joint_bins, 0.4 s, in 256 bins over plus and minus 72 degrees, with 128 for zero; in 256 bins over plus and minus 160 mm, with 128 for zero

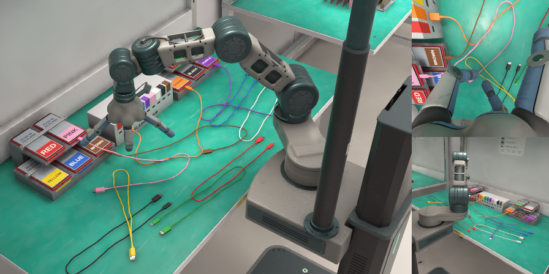R joints 43 -88 39 68 0 72 -91, 525 230 147, 2 2 -100, -72 69 0, 16, tips 0 -18 158, 124 0 138, 0 17 158, -124 0 138. Torso joints 561. Base. Camera -368 1107 1201, 44 -62 -64, -82 -58 0

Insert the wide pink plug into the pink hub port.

114 139 146 109 124 120 127 0 128 140 123 126 128 130 128 110 119 130 128 130 128 128 128 128
